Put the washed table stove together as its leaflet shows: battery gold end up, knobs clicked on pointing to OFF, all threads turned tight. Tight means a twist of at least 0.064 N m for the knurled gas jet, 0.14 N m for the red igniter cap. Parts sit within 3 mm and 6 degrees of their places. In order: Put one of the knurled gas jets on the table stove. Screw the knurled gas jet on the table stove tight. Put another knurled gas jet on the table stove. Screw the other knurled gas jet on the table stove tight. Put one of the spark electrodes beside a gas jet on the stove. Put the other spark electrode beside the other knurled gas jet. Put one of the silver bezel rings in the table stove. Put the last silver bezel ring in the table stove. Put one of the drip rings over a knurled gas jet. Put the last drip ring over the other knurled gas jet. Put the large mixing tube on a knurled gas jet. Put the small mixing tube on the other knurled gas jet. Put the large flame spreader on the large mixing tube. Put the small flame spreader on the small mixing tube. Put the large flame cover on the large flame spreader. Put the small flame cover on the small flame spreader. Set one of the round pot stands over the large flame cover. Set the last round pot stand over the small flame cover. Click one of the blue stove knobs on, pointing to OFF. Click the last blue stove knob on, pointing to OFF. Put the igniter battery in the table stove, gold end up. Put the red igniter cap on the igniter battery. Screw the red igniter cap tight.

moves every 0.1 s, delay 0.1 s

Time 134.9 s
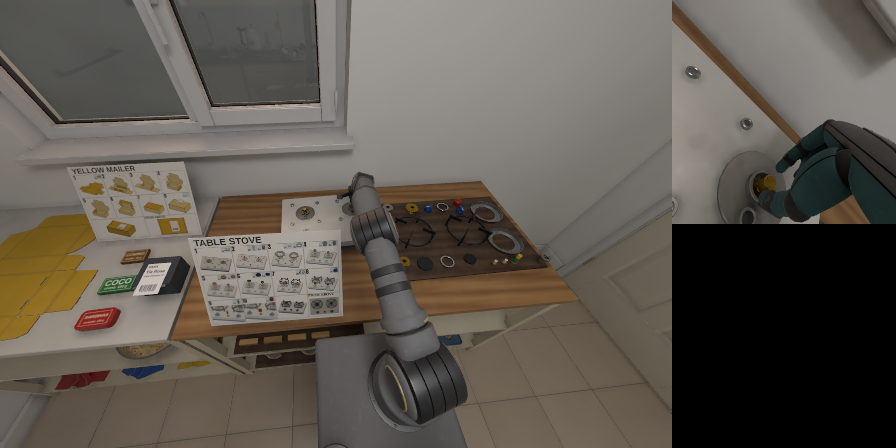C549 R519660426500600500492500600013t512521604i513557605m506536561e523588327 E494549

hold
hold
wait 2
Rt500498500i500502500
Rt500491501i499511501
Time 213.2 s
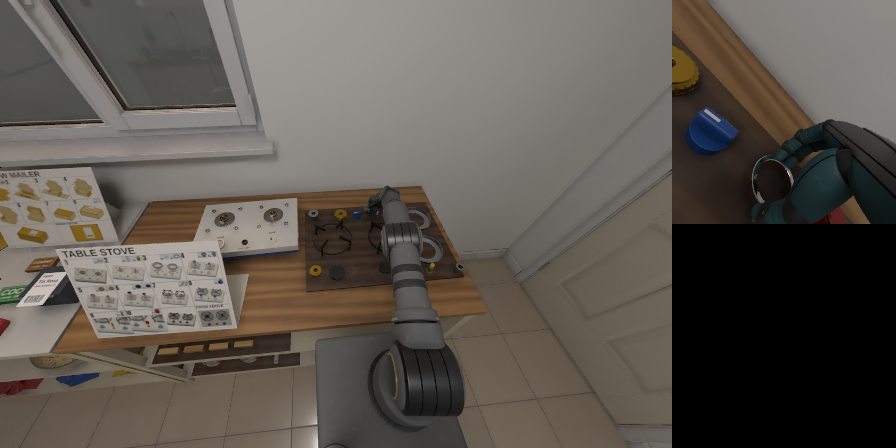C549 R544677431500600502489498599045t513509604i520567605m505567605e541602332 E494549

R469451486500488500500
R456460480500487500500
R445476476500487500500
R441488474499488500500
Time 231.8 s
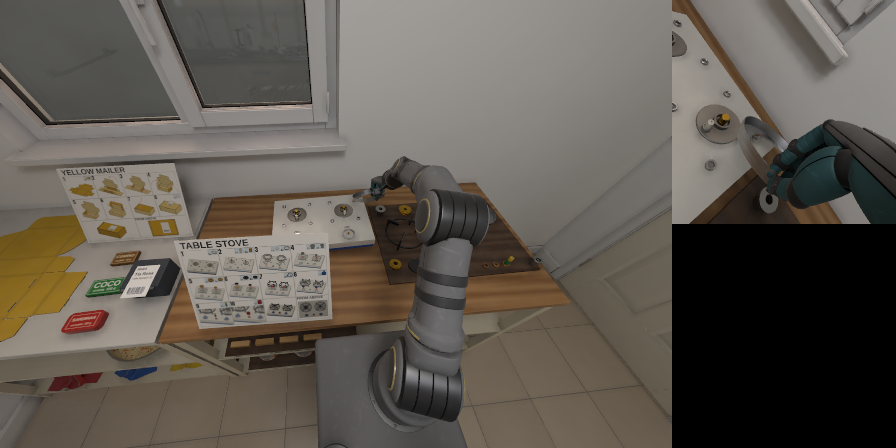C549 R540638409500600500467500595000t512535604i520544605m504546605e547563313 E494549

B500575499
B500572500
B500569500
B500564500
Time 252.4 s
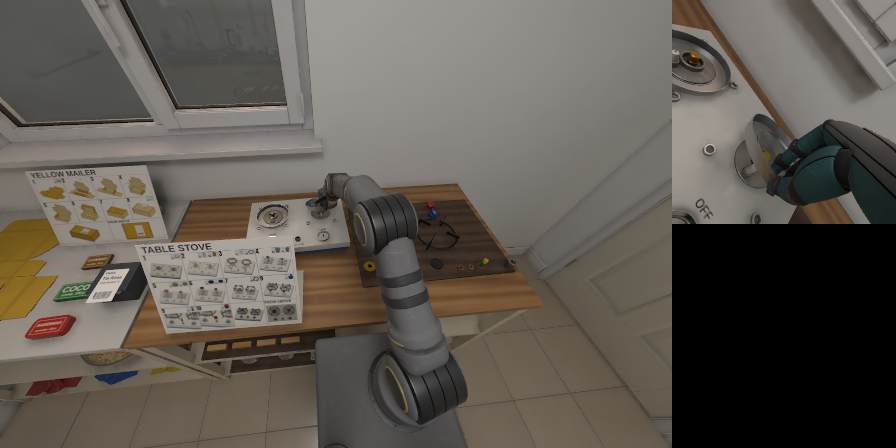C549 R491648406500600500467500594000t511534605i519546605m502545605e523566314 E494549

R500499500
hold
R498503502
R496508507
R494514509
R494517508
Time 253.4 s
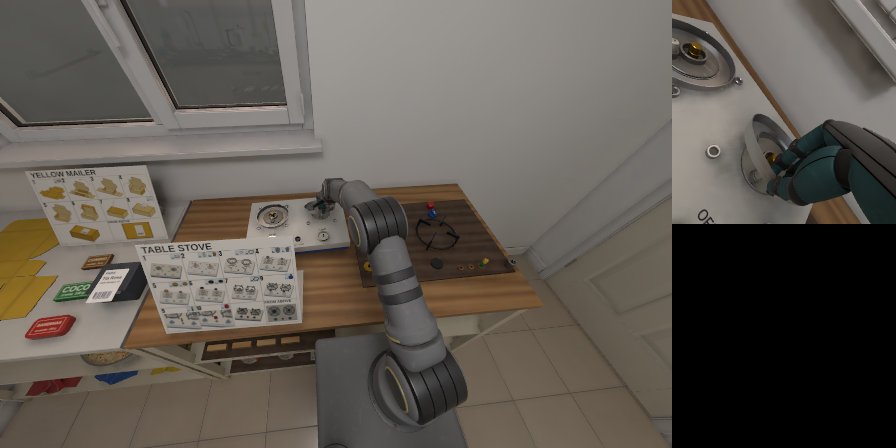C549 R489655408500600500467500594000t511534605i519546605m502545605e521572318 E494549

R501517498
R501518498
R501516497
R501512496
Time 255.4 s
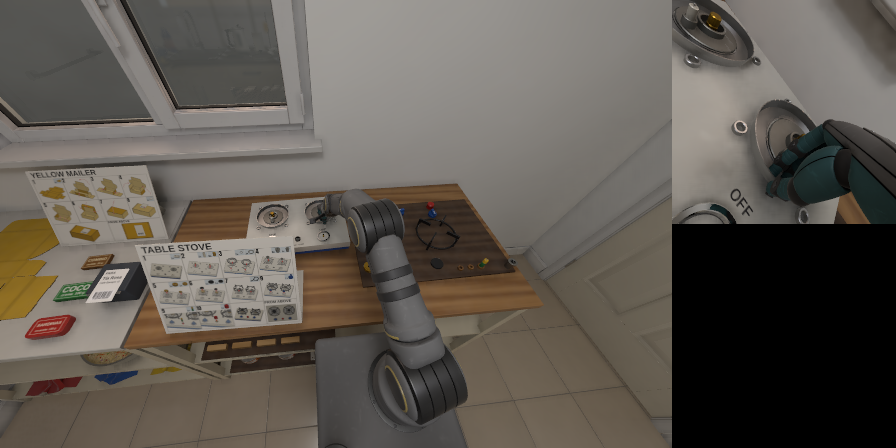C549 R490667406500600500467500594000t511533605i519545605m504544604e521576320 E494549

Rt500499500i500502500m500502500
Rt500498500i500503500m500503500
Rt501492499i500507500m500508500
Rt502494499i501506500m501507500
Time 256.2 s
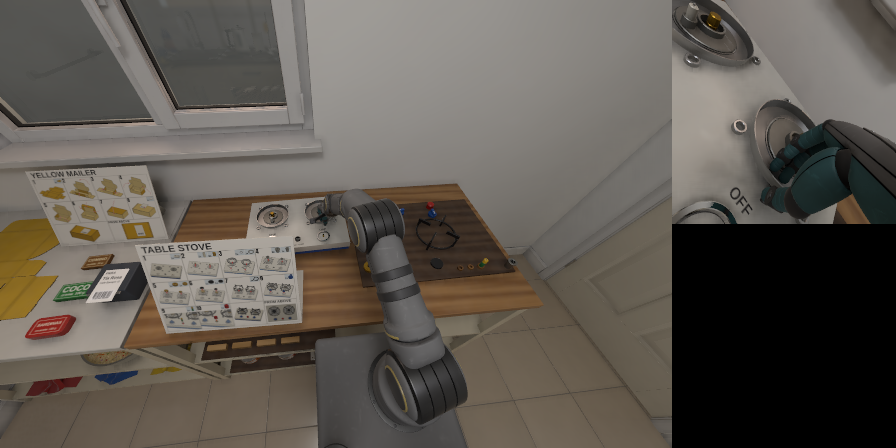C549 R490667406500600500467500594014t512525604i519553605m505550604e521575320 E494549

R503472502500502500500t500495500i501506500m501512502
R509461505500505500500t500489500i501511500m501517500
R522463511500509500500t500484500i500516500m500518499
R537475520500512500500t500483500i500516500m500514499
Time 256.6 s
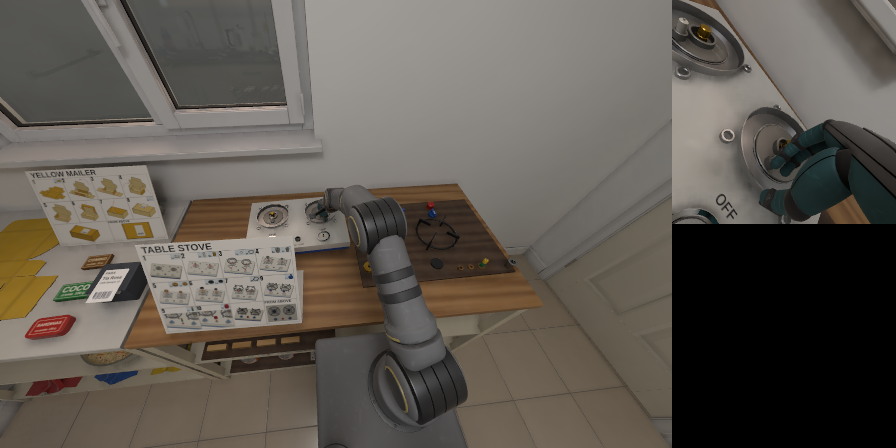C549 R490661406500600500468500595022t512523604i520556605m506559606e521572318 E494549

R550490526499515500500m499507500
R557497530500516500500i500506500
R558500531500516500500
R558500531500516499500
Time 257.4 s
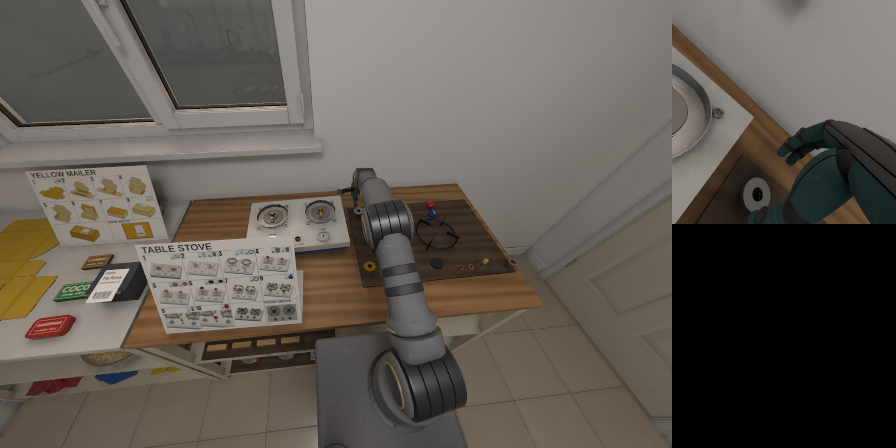C549 R524654424500600499502501600058t512504604i520574605m505575605e528580324 E494549

R513511507501506500500
hold
hold
R500500500
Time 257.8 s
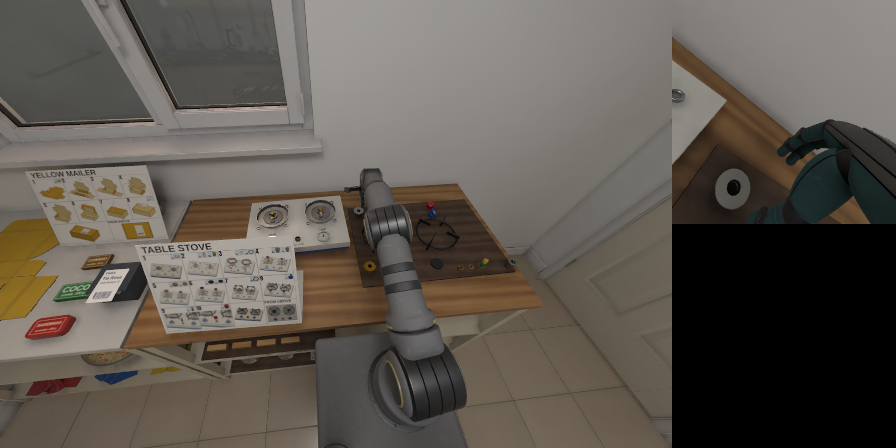C549 R531657428500600500512500599058t512504604i520574605m505575605e529585327 E494549

hold
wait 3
R500500500500501500500
hold
hold
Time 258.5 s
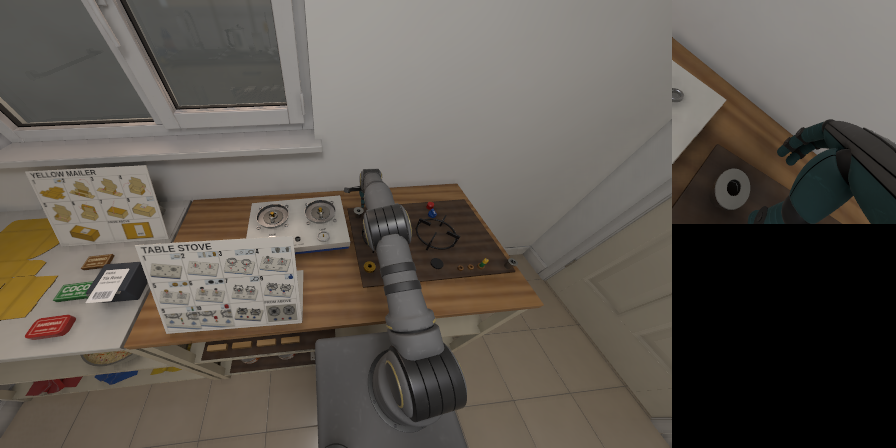C549 R531657428500600500512500599058t512504604i520574605m505575605e529585327 E494549

hold
R496511500
R492522500
R490535500
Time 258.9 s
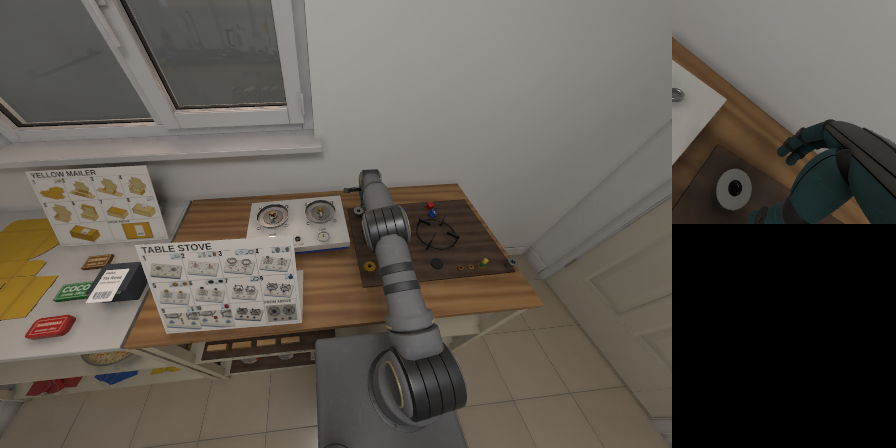C549 R530659428500600500513500599058t512504604i520574605m505575605e528586327 E494549

R492539501
R496535500
R499525500
R501513499
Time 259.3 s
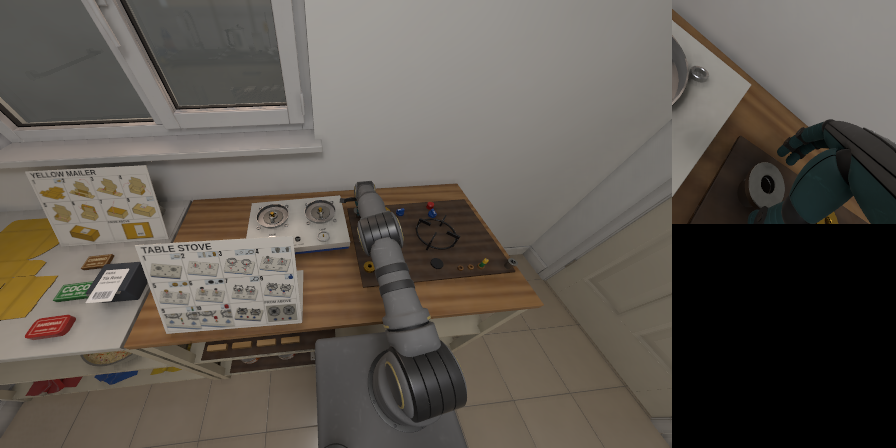C549 R527671428500600500512500599058t512504604i520574605m505575605e527593329 E494549

hold
hold
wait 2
Rt501506500i500496500m500495500
hold
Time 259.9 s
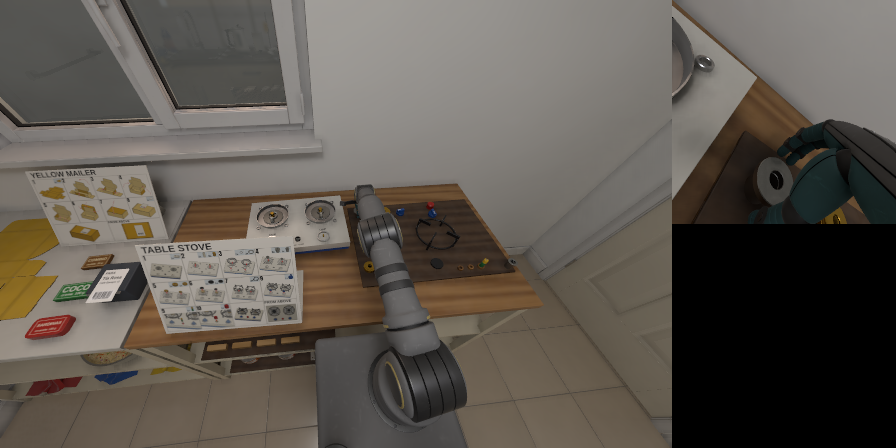C549 R527674428500600500512500599058t512504604i520574605m505575605e527595330 E494549

Ri500496500m500495500
Rt500505500i500495500m500495500
Rt500505500i500495500m500495500
Ri500495500m500495500
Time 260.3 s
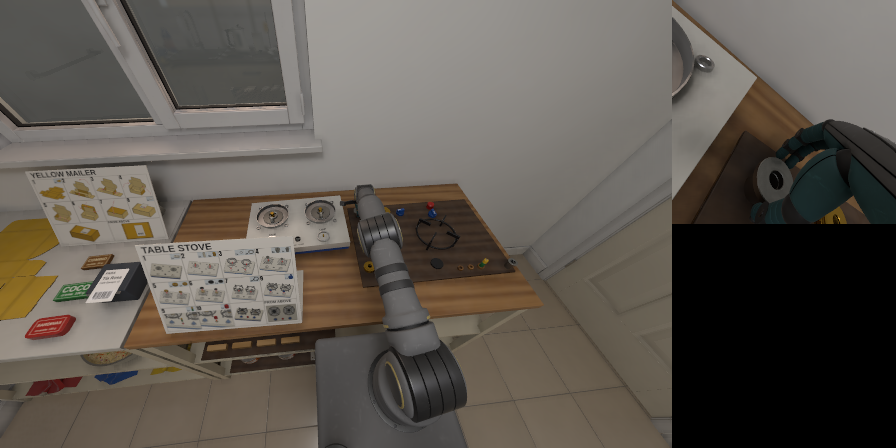C549 R527674428500600500512500599047t513510604i520570605m505569605e527595330 E494549

Rt500504500i500495500m500495500
Rt500499500i500495500m500499500
Rt500503500i500498500m500498500
Rt501513498i499495499m500494498
Rt501523495i499491498m500490497
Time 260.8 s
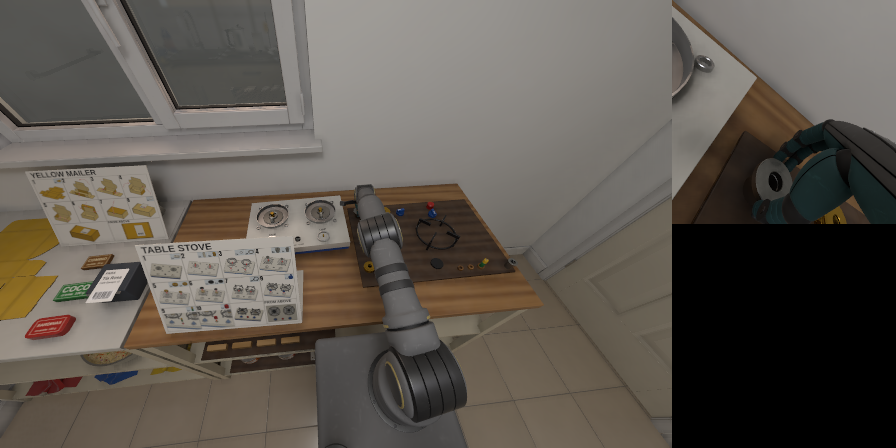C549 R527674428500600500512500599040t513512605i520564606m505565606e527595330 E494549

Rt502525494i499489498m500489497
Rt502525493i499487497m500487496
hold
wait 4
R500490500500501500500
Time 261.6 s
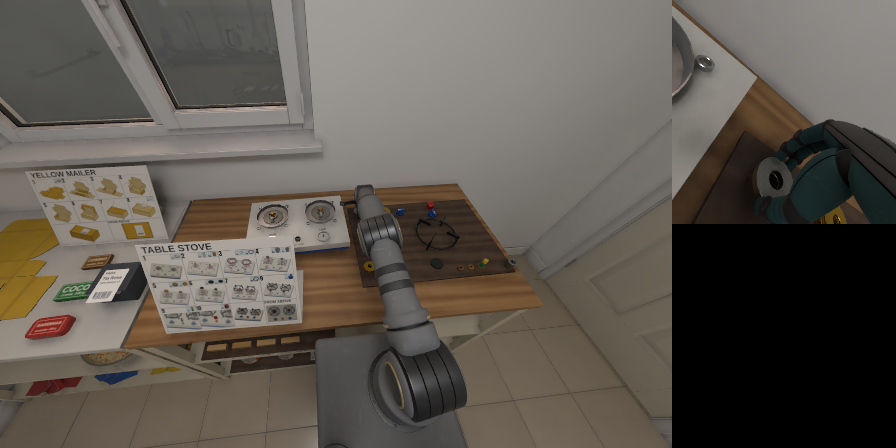C549 R527674428500600500512500599036t513515604i520564605m505564605e527595330 E494549

R500479500500503500500
R501464500500509500500
R503456499500515500500
R505454499500519500500
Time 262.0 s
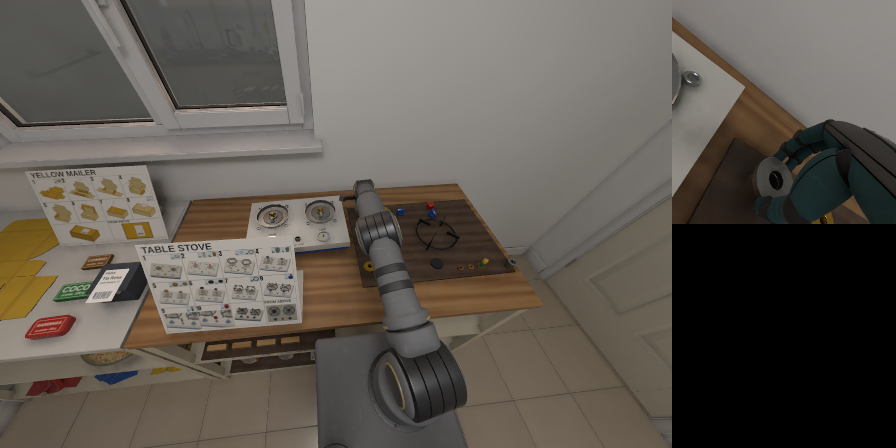C549 R528668428500600500516500599036t513515604i521564605m505564605e526592329 E494549

R508456498500521500500
R515461497500520500500
R520464496500518500500
R522475495500514500500
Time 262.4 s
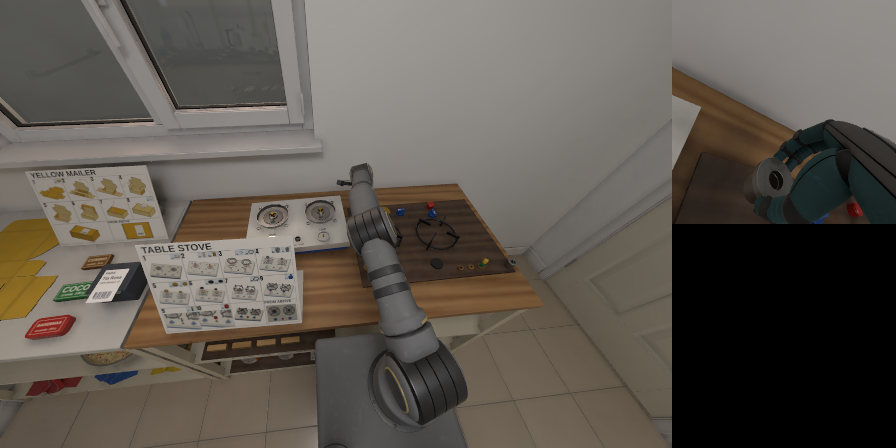C549 R531652427500600500540500591036t513515604i521564605m505564605e521587326 E494549

R519485496500510500500
R512495497
hold
R502499499
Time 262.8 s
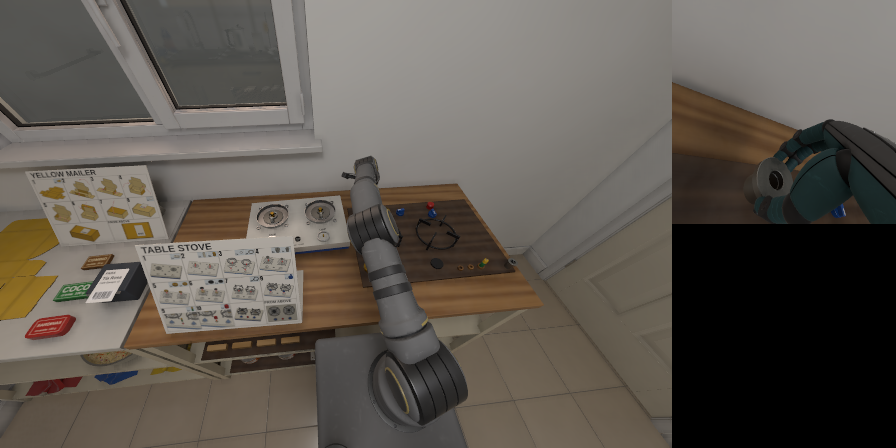C549 R536647426499600500551500586036t513515604i521564605m505564605e521584325 E494549

hold
hold
B500501500
B500506500
B500514500
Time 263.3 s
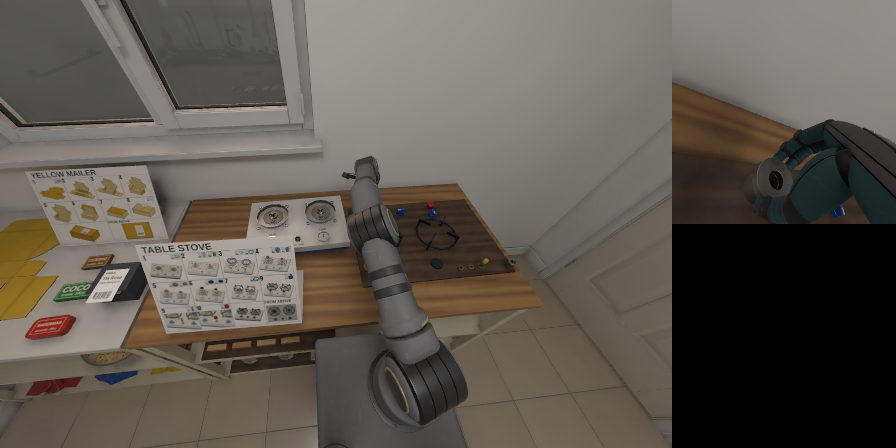C549 R536647426500600500551500586036t513515604i521564605m505564605e521584325 E494549

B500525500
B500535500
B499545500
B499553499
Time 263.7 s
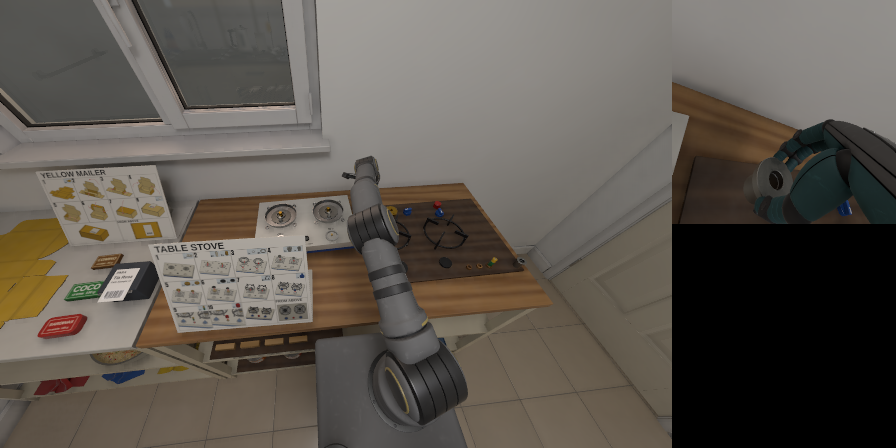C549 R536647426499600500550500586036t513515604i521564605m505564605e523584325 E494549

B499560499
B499566500
B499571500
B499574500
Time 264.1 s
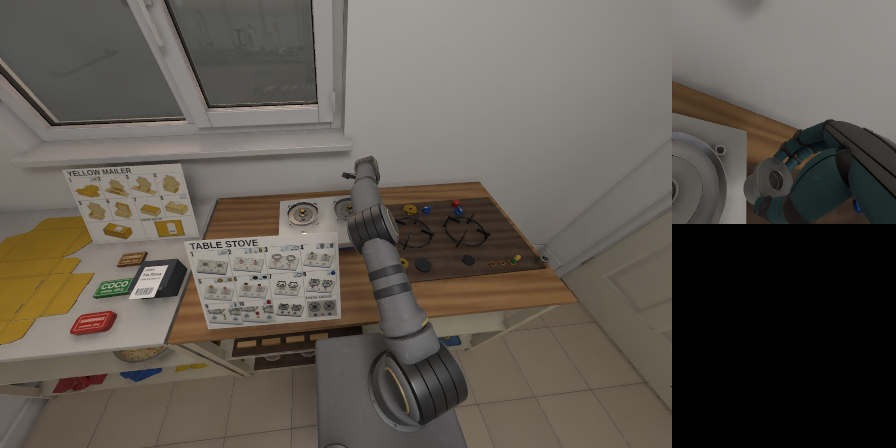C549 R536647426499600500550500586036t513515604i521564605m505564605e524584325 E494549

B499575499
B499574499
B499572499
B499568500
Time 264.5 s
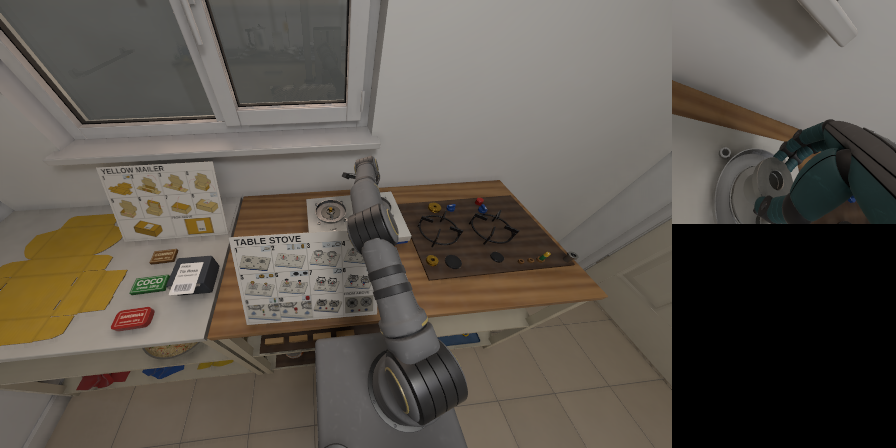C549 R537647426500600500551500586036t513515604i521564605m505564605e521584325 E494549

B499564500
B499557500
B499549500
B499540500
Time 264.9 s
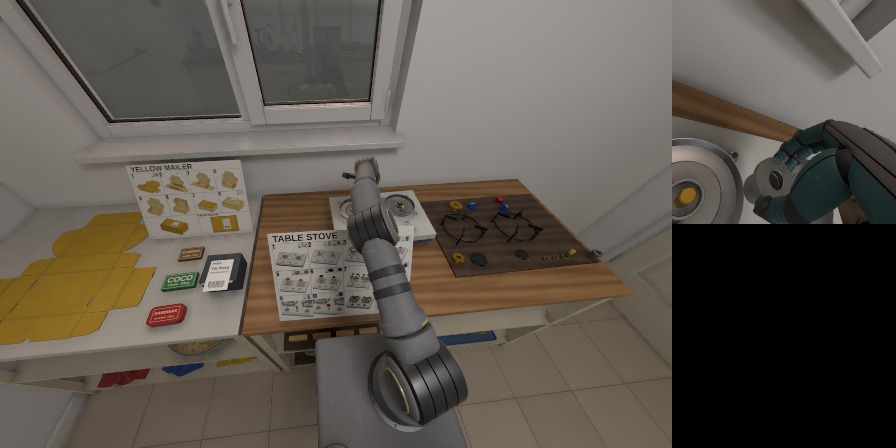C549 R537647426500600500551500586036t513515604i521564605m505564605e524584325 E494549

B500531500
B500520499
B500509500
hold
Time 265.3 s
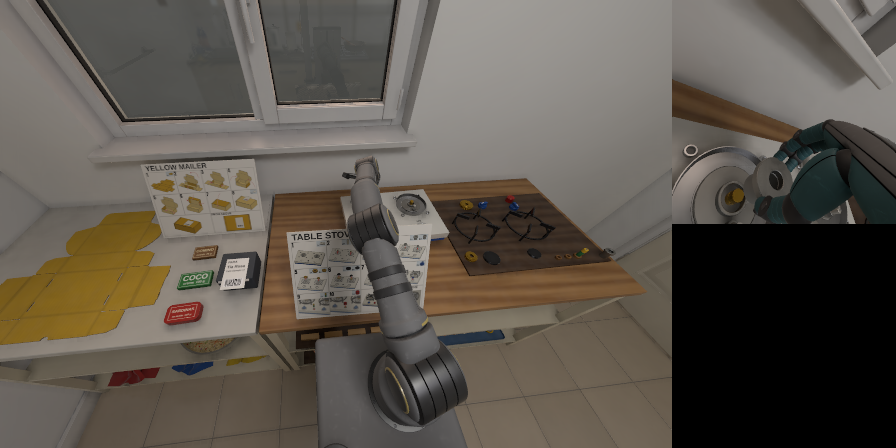C549 R537647426500600500551500586036t513515604i521564605m505564605e522584325 E494549

R502499500
hold
hold
hold
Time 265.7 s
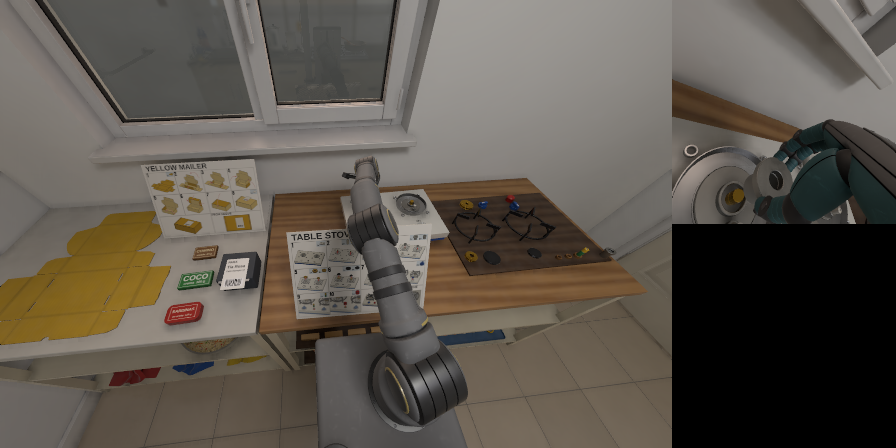C549 R537647426500600500551500586036t513515604i521564605m505564605e521584325 E494549

hold
R499506499
R497512499
R497516499
R499515499
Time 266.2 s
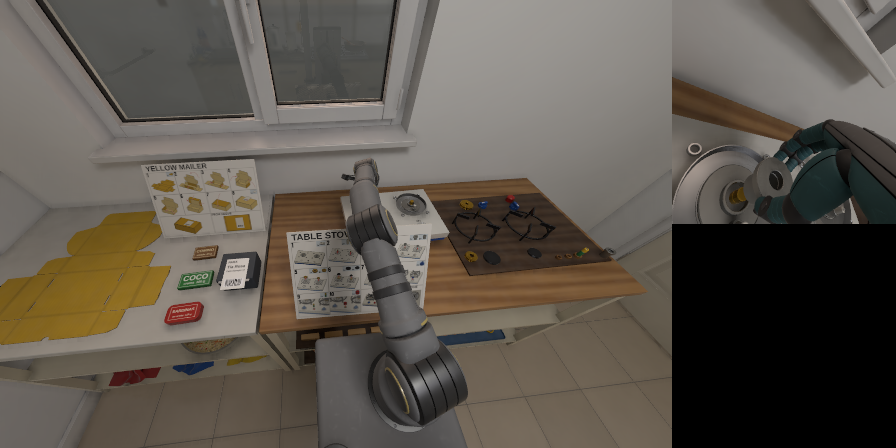C549 R536649426500600500550500586036t513515604i521564605m505564605e521585325 E494549

R500510499
hold
hold
hold
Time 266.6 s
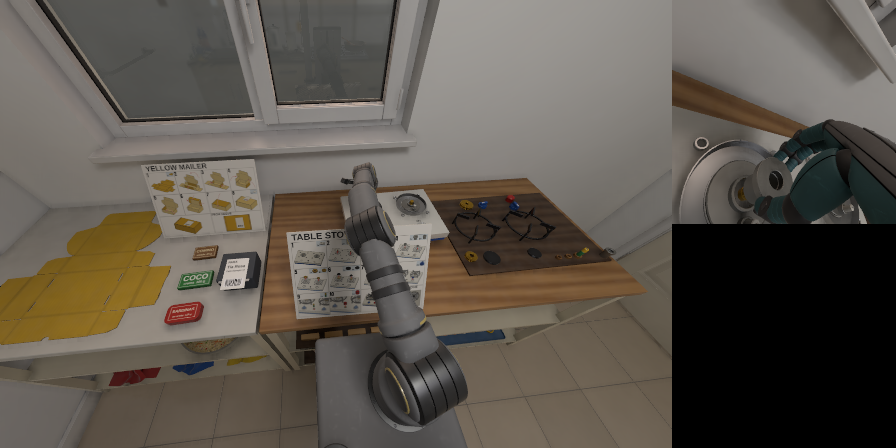C549 R536653425500600500550500586036t513515604i521564605m505564605e520586325 E494549

hold
hold
R502499500
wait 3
R500500499501500499500
R500500499502500499500
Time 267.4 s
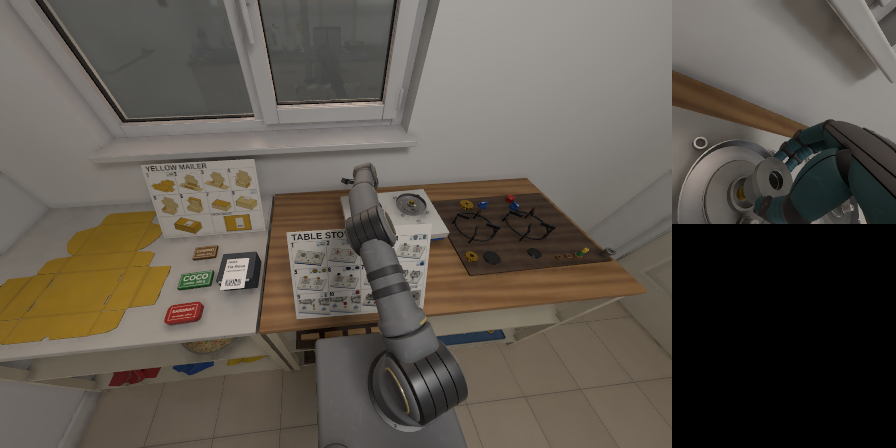C549 R536653425500600500551500586036t513515604i521564605m505564605e520586325 E494549

R500501498503500498500
R500502498504500498500
R499503498505500497500
R499503498505500497500
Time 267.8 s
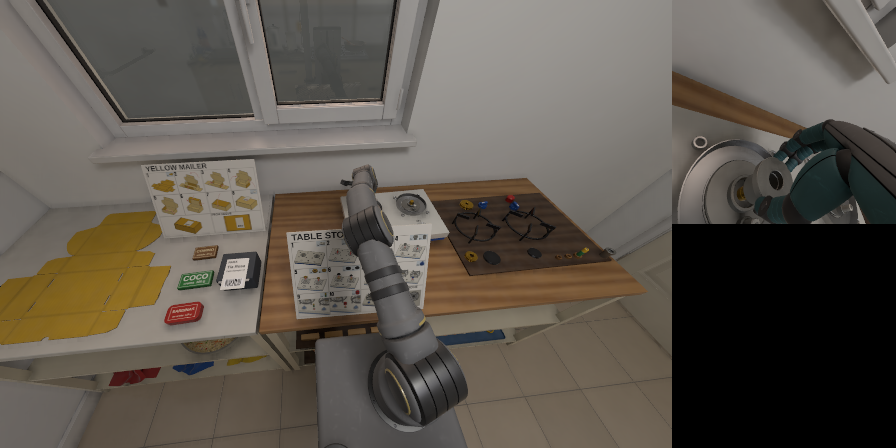C549 R536653425501600503550497586036t513515604i521564605m505564605e518585324 E494549

R499505499
R500507499502500499500
R501508500
R501507501
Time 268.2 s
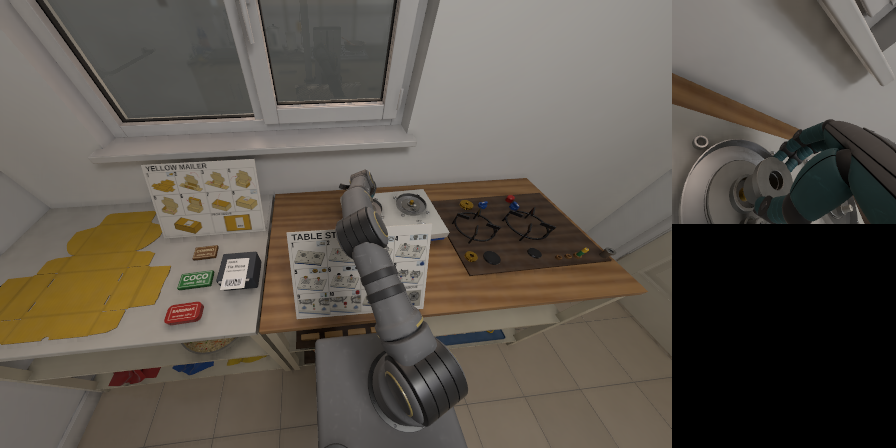C549 R535655425504600507550492586036t513515604i521564605m505564605e516585323 E494549

R501505501
R501504500
R500502499
R500501498
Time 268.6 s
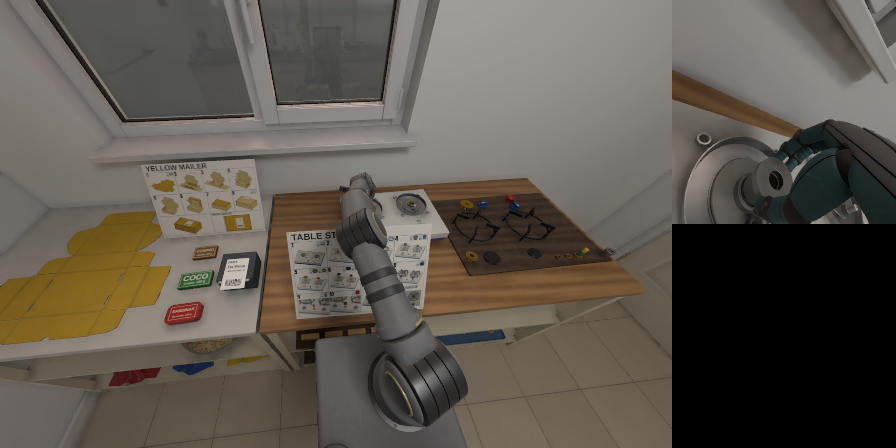C549 R536657425504600508550491586036t513515604i521563605m505564605e516586324 E494549

R499500498
R499500497
R500500498498500501500
R500500499496500502500
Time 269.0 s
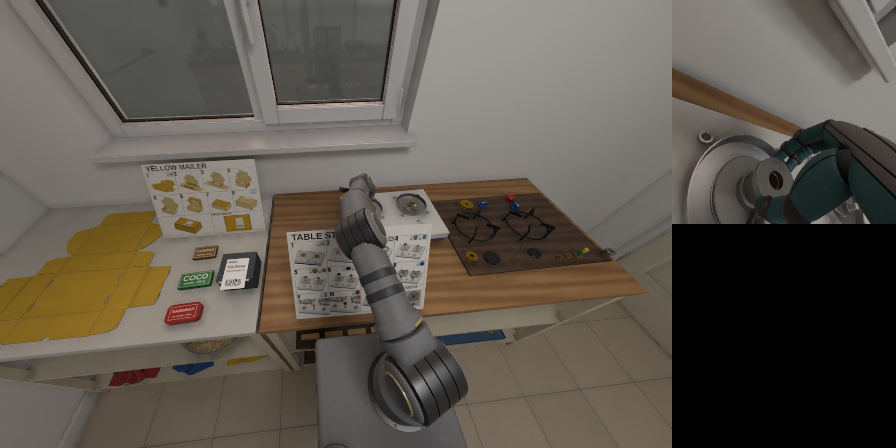C549 R535658425504600508550491586036t513515604i521564605m505564605e515586323 E494549

R501500501495500503500t503524494i497486497m500487497
R502501502495500503500
R502501502495500503500
R502501502
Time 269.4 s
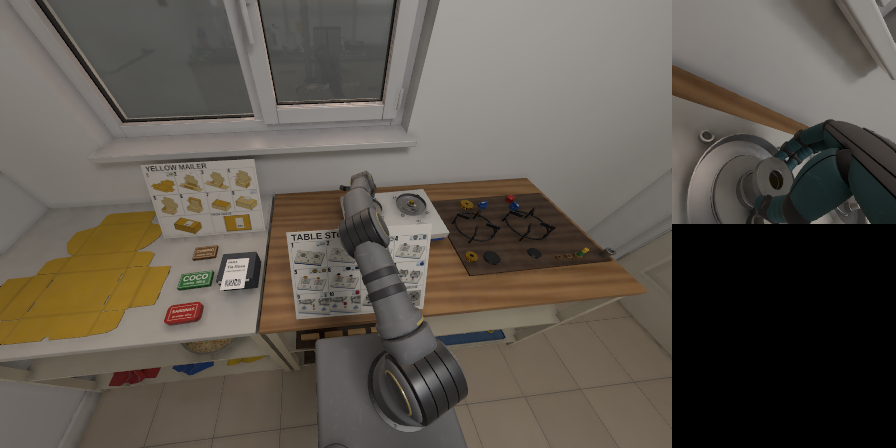C549 R535658425502600504551496586037t514515604i519564605m505564605e517587325 E494549

R502500501498500502500
R501500501499500501500
hold
Rt500525493
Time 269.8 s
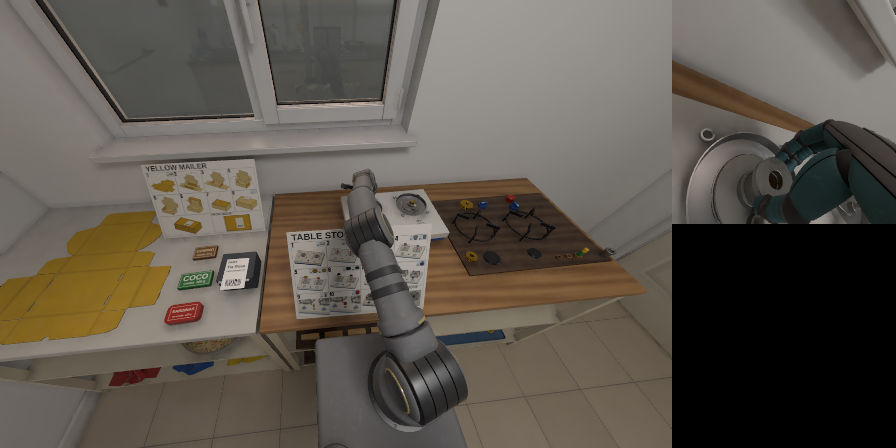C549 R536658425500600500550500586037t515515604i519564605m505564605e520588326 E494549

hold
hold
R500501500
R500503500
